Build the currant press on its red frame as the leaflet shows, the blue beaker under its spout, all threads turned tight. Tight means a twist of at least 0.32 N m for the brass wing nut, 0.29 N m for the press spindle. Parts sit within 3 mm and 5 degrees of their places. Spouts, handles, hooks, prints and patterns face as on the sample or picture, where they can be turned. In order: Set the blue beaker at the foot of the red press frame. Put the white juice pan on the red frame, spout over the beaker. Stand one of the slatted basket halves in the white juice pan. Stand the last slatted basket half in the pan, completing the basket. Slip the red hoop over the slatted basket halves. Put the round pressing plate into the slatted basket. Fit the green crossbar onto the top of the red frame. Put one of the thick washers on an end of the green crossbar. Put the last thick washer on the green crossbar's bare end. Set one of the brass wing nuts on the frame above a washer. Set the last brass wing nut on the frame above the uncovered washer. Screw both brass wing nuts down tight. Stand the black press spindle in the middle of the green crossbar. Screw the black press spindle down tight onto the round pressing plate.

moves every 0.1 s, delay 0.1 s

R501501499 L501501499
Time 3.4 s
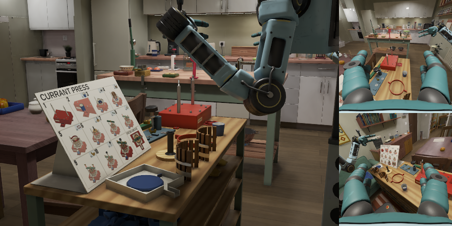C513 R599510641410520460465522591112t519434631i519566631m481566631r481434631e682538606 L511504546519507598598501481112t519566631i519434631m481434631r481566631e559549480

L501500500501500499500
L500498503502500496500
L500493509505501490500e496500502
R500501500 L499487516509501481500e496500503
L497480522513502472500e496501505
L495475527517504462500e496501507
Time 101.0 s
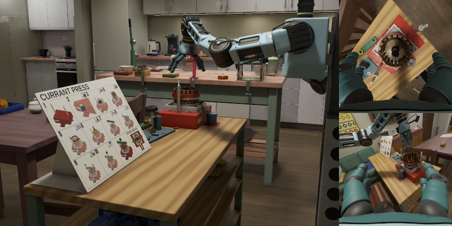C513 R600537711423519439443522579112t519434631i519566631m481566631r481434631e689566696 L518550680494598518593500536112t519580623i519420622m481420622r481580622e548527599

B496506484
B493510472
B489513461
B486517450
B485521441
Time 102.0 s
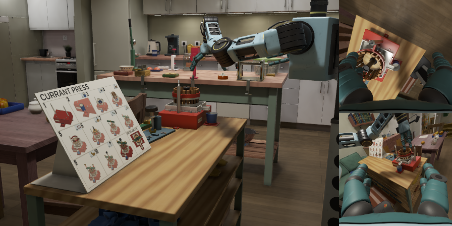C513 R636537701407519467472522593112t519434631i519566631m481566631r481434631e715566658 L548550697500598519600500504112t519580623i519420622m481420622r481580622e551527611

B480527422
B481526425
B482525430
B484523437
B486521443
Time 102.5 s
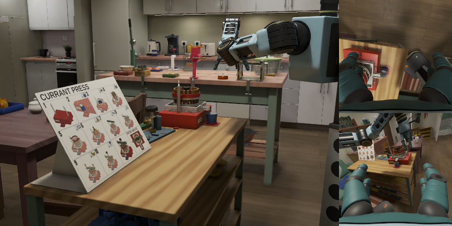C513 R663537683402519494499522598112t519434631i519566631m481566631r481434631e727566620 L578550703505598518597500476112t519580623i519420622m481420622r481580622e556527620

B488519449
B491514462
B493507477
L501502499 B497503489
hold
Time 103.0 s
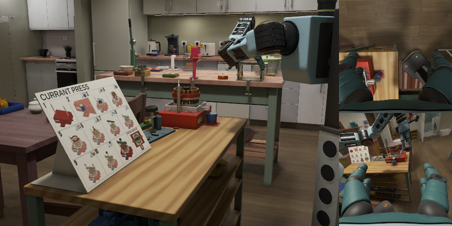C513 R676537669402519511515522596112t519434631i519566631m481566631r481434631e728566595 L596549703508598518592500460112t519580623i519420622m481420622r481580622e562527625

hold
hold
hold
hold
hold
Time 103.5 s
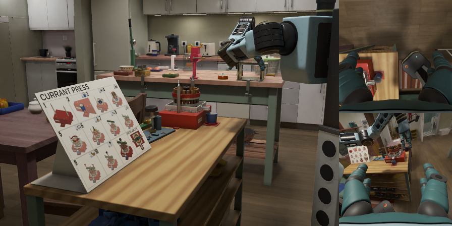C513 R675537670403519511515522596112t519434631i519566631m481566631r481434631e728566594 L595550704508598517592500460112t519580623i519420622m481420622r481580622e561527626

L499501497
hold
hold
hold
L489500495t500492505i500506504m500507505r500492505
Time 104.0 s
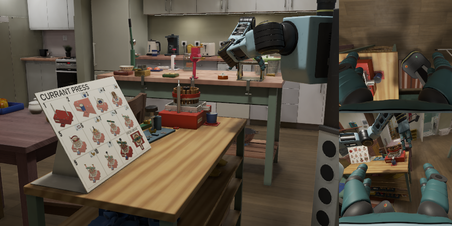C513 R675537670403520511515522596112t519434631i519566631m481566631r481434631e728566594 L595550704508598517592500460112t519580623i519420622m481420622r481580622e561527626

L475500494501500500500t500487508i500511507m500512508r500487508
L457499491503500500500t500487507i500511507m500512508r500487508
L443497488505500500500t500488504i500510506m500513505r500488505
L433496485508500500500t500489502i500510504m500514503r500488503
L429496484510500501500t500487501i500510502m500512501r500489501
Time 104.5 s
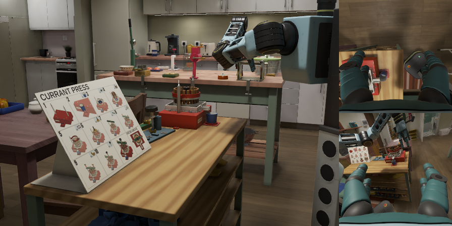C513 R676537670403519511515522596112t519434631i519566631m481566631r481434631e728566594 L583549702508598520592501460112t519565631i519431629m481432630r481567630e553529622

L428497483511500504500t500488500i500513501m500512500r500488500
L428497483512500506500t500489500i500512500m500511500r500489500e469501475
L429497482512500508500t500489500i500511500m500511500r500489500
L429497481512499509500t500489500i500511500m500511500r500489500
L429499480510499511500t500489500i500511500m500511500r500489500
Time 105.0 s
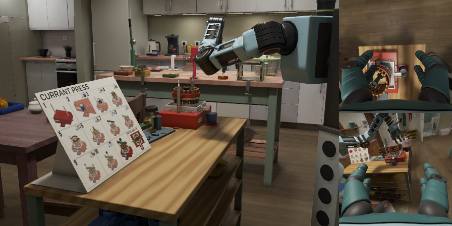C513 R675537670402519511515522596112t519434631i519566631m481566631r481434631e728566594 L551547696502593537591514461083t519547631i519447631m481450631r481550631e534534606

L429501479507499512500t500489500i500511500m500511500r500489500
L429504477503499512500t500489500i500511500m500511500r500489500
L430507475500498511500t500495500i500511500m500512500r500489500
L432511472497498510500t500496500i500511500m500505500r500495500
L434516470494498509500i500505500m500505500r500495500e492490491
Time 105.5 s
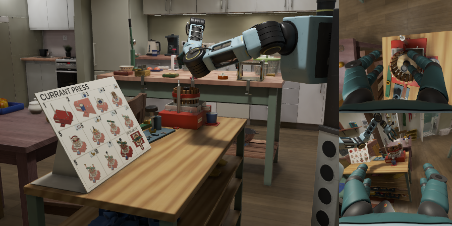C513 R675537670403519511515522596112t519434631i519566631m481566631r481434631e728566594 L518547688486588546587533464052t519531632i519463631m481466631r481535631e523535591

L438522467491498507500i500505500r500496500
L440526464488499504500t500496499i500505499m500507499r500493499
L444532463486499502500t500499500i500503500m500502500r500498500
L447537463486499500500i500501500
L452544463486500498500r500501500
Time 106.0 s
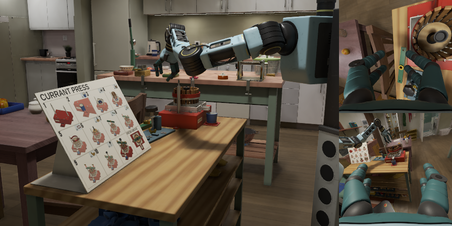C513 R675537670403519511515522596112t519434631i519566631m481566631r481434631e728566594 L490556674477592532585535460040t519528631i519471631m481472631r481528631e519532582

L457550464487500496500t500501500m500499500
L465557466488500495500
L474562470490500495500
L487564476492500496500
L497563482494500497500
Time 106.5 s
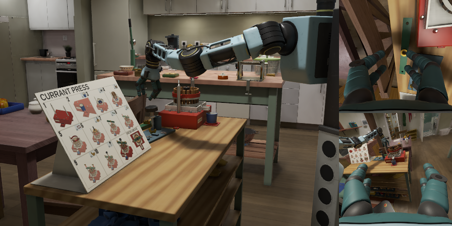C513 R675537670403520511515522596112t519434631i519566631m481566631r481434631e728566594 L471579659483597514586522455042t519529631i519471631m481471631r481529631e519534582

L505552489
L507539493
L506522497
hold
hold
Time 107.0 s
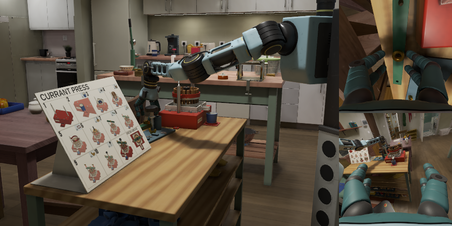C513 R675537670403520511515522596112t519434631i519566631m481566631r481434631e728566594 L472599655485599509587517453042t519529631i519471631m481471631r481529631e522540583

hold
L502510497500501500500
L502518497
L502523497
L502521498
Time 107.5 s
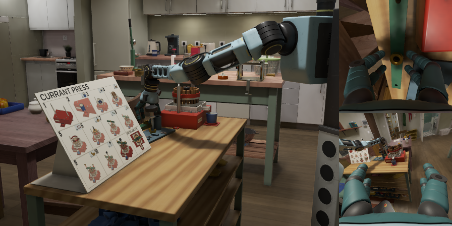C513 R675537670403519511515522596112t519434631i519566631m481566631r481434631e728566594 L472603655485599508586517453042t519529631i519471631m481471631r481529631e523541584

L502515497
hold
hold
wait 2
Lt500495500i500505500m500505500r500495500
hold
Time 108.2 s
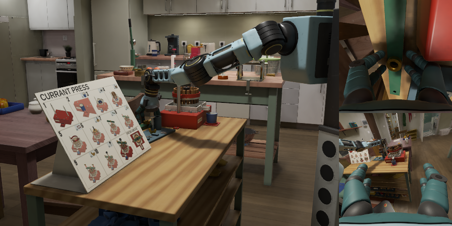C513 R676537670403519511515522596112t519434631i519566631m481566631r481434631e728566594 L472608654485598509586517453042t519529631i519471631m481471631r481529631e524542585

Lt500495500i500505500m500505500r500495500
L501501498t500495500i500505500m500506500r500495500
Lt500495500i500505500m500506500r500495500
Lt500495500i500501500m500501500r500495500
Lt500494498i500510497m500510497r500491497
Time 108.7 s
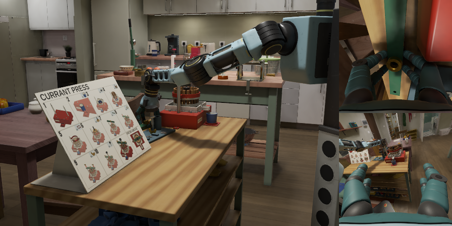C513 R675537670403519511515522596112t519434631i519566631m481566631r481434631e728566594 L472608655485598509586517453029t519522632i519476632m481477632r481522631e524542585

Lt500482492i500529487m500529487r500473488
Lt500472485i500543474m500543474r500459475
Lt500470484i500545471m500546470r500457472
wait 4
L502500497
hold
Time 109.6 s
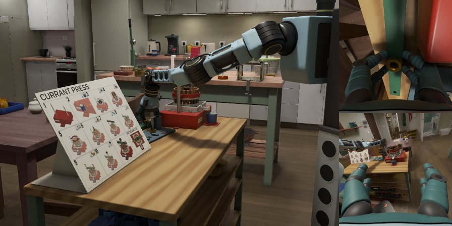C513 R675537670403520511515522596112t519434631i519566631m481566631r481434631e728566594 L472608655485599508586517453025t519519630i519478631m481479631r481520630e524542585

hold
hold
L501490497
L501479498
L501472498e496487505
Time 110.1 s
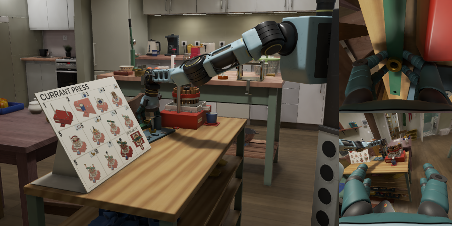C513 R675537670403520511515522596112t519434631i519566631m481566631r481434631e728566594 L472607655485599508586517453025t519519630i519478631m481479631r481520630e524542585

L501472497
L501481497
L501490497
hold
hold
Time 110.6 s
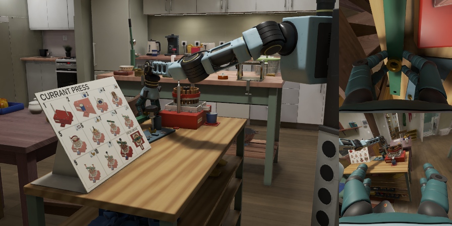C513 R675537670403519511515522596112t519434631i519566631m481566631r481434631e728566594 L472598655485598508586517453025t519519630i519478631m481479631r481520630e521539582

hold
hold
hold
L501500497
L501501497
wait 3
R500500498
R500497498e507495514 L501496498e504495514
R500491497e507489513 L501490498e504489514
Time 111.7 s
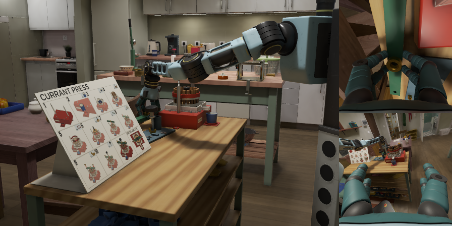C513 R675537670403520511515522596112t519434631i519566631m481566631r481434631e728566594 L472598654485598509586517453025t519519630i519478631m481479631r481520630e521539582

R500484497e506482513 L501482497e504481514
R500477497e506476514 L501476497e504475513
R500471497e507473516 L501470497e503472513
R500470497e508473516 L502470497e504472514
R500472497e507473515 L501472497e504472514
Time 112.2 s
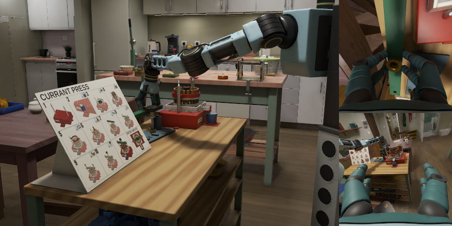C513 R675529670403520511515522596112t519434631i519566631m481566631r481434631e728559595 L472590655485598509586517453025t519519630i519478631m481479631r481520630e521532582

R500475497e506474514 L501475497e504473515
R500476497e506474514 L501476497e504473515
R500476497e507474514 L501475497e504473514
R500477497e506474514 L501476497e504474515
R500477497e506474514 L501476497e505474515
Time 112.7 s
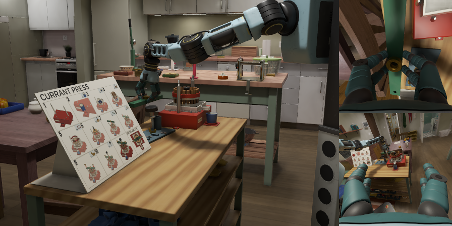C513 R675517670403520511515522596112t519434631i519566631m481566631r481434631e729548595 L472578655485598508586517453025t519519630i519478631m481479631r481520630e521520581

R500476497e506474514 L502476497e505473515
R500475497e507473515 L502475497e505473515
R500476497e507474514 L501475497e505473516
R500476497e507474515 L501475497e505473516
R500477497e506474514 L501477497t499472486i500545471r500458472e505473516
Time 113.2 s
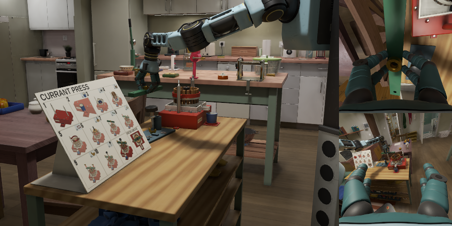C513 R675506670403520511515522596112t519434631i519566631m481566631r481434631e728537595 L472567655485598508586517453025t519519630i519478631m481479631r481520630e521509581

R500481497e505474512 L501481497e506474517
R501488497e505480511 L501487497e506480517
R501495497500500500500e506489513
hold
hold
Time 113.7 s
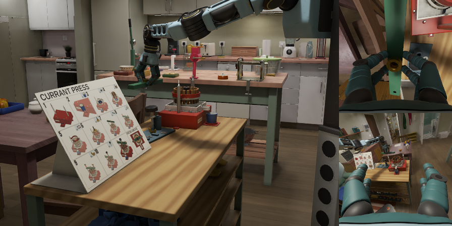C513 R675499670403520511515522596112t519434631i519566631m481566631r481434631e728528594 L472560655485598508586517453025t518520630i519479631m481479631r481520630e521500581

hold
hold
L509493500501499500500
L517487505501499501500
L529478513503498503500
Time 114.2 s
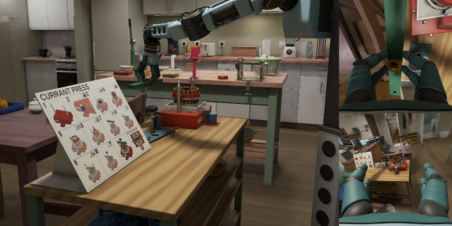C513 R675499670403520511515522596112t519434631i519566631m481566631r481434631e728528594 L473559655485598509586517453025t518520630i519479631m481479631r481520630e521501581

R500500497 L537472519506498505500
L544469523508497506500
L547469526508496505500
L549471528506495502500
L551474528503495499500
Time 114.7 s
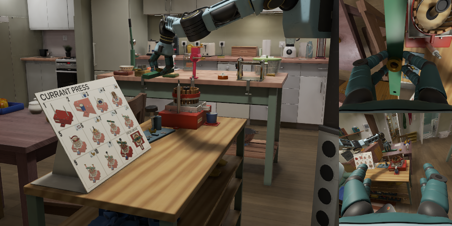C513 R675499670403520511515522596112t519434631i519566631m481566631r481434631e728528594 L489547664477596516586528458025t518520630i519479631m481479631r481520630e520502577

R500500497 L552482527498495495500
L553491525494496493500
L547508520493497492500e527497553
L539522514493497494500e526498544
L525529506495498496500e523502533
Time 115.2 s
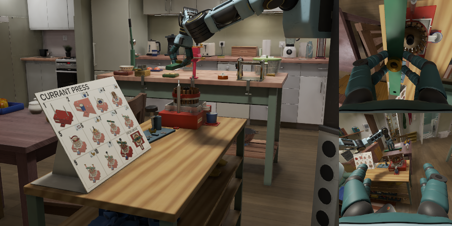C513 R675499670403520511515522596112t519434631i519566631m481566631r481434631e728528594 L512541677482598511591521463025t518520630i519479631m481479631r481520630e526502591

L514525501e519503525
L506516498e514501520
hold
hold
hold
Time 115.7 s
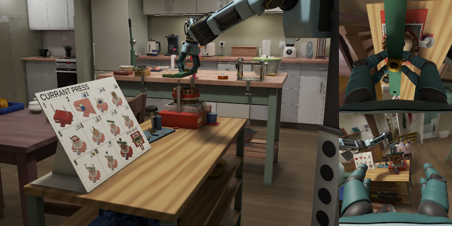C513 R675499670403520511515522596112t519434631i519566631m481566631r481434631e728528594 L519551679485599505592516464025t518520630i519479631m481479631r481520630e530505595

hold
hold
hold
L499499496
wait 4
L500500497500499499500
L500502497500499498500
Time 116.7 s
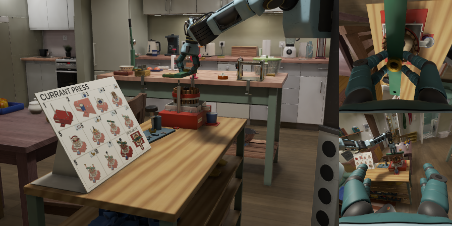C513 R675499670403520511515522596112t519434631i519566631m481566631r481434631e728528594 L519551679485599506592516464025t518520630i519479631m481479631r481520630e530505595

L500503497
L500505497
L500506497
L500506497
L500505497
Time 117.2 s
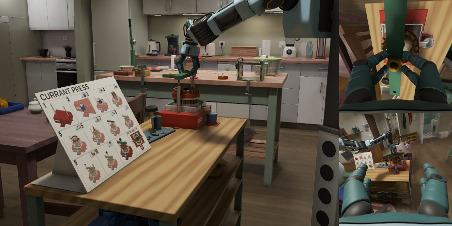C513 R675499670403520511515522596112t519434631i519566631m481566631r481434631e728528594 L519553680486599505592515465025t518520630i519479631m481479631r481520630e531505596

L500505496
L500505496
L500506496
L500506497
L500506497
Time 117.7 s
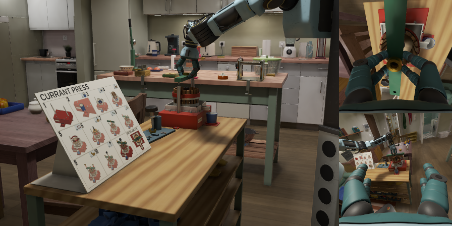C513 R675499670403520511515522596112t519434631i519566631m481566631r481434631e728528594 L519555679486599505592515465025t518520630i519479631m481479631r481520630e531506595

L500506497
L500506497
L501506497
L501506497
L501505496
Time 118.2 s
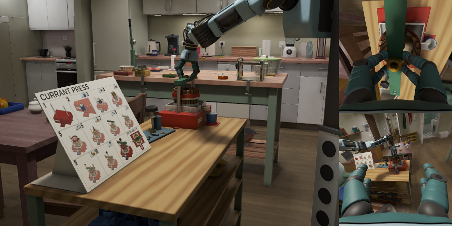C513 R675499670403520511515522596112t519434631i519566631m481566631r481434631e728528594 L518559679486599505592515465025t518520630i519479631m481479631r481520630e532507596

L500503496
hold
L500501497t501472486i499544470m499545469r499458471
hold
hold
L500502497t500475489i499541475m499542474r499460476
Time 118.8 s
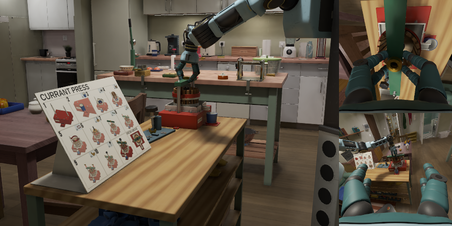C513 R675499670403520511515522596112t519434631i519566631m481566631r481434631e728528594 L519560679486599505592515464025t519520630i519479631m481479631r481520630e532508596

Lt500484495i499533486m499534485r499468486
Lt500501503i499510500m499510500r499492501
Lt499527505i500479505m500479505r500522505
Lt499540501i500459501m500459501r500541501
Lt499537499i500463500m500463500
Lt500523496i500472496m500472496r500528496
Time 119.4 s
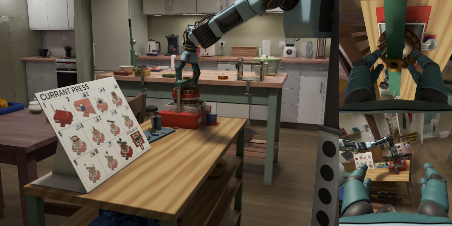C513 R675499670403520511515522596112t519434631i519566631m481566631r481434631e728528594 L519560679486599505592515465079t519550635i519455636m481455636r481545636e532508596

Lt500510497i500485496m500485496r500515496
hold
L500499497t500496499i500502498m500502498r500497498
L500490497t500489499i500510499m500510499r500490499
L500477497500499500500t500489500i500511500m500511500r500489500
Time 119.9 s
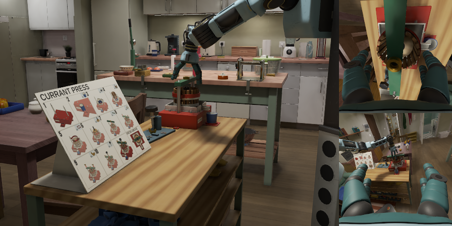C513 R675499670403520511515522596112t519434631i519566631m481566631r481434631e728528594 L519560679486599505592515465109t518562631i519437631m481438632r481562631e532508595

L498459494502495500500t500489500i500511500m500511500r500489500
L496445489504490501500t500488500i500511500m500511500r500488500
L493435481507484503500t500488495i500511497m500511497r500489497
L491434472509478504500t500489489i500511492m500511492r500489491e489484496
L487441462512472504500t500484482i500514485m500514485r500485484e486487486
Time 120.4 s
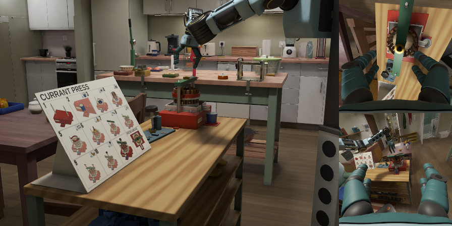C513 R675499670403520511515522596112t519434631i519566631m481566631r481434631e728528594 L517538676482598509596519478072t518543629i519455630m481455630r481545630e528504593

L483450453515467504500t500486485i500516483m500515483r500485483e483488475
L480464447517465503500t500489489i500513486m500513486r500487487e483490464
L478477443519464502500t500496496i500509490m500509490r500491491e485491457
L475490440520464501500t500498497i500503496m500503496r500497496
L474500437520465500500t500498498i500502497m500502497r500498497e495495443
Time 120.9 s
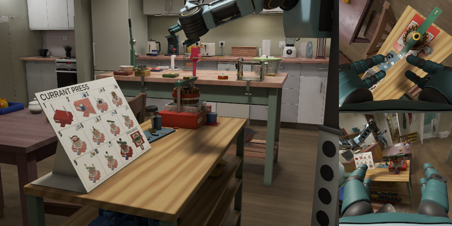C513 R675499670403520511515522596112t519434631i519566631m481566631r481434631e728527594 L509519656469593522592523532037t519526611i519473611m481473611r481526611e518499572

L476507443516472499500t500498499i500503499m500503499r500498499e500493450
L479512452512479499500t500494497i500509496m500509496r500491496e503493461
L482515459509484499500t500498499i500503499m500503499r500497499e507503472
L485513464509486499500t500501500i500499500m500499500r500501500e508507477
L489519467510488499500e512516479
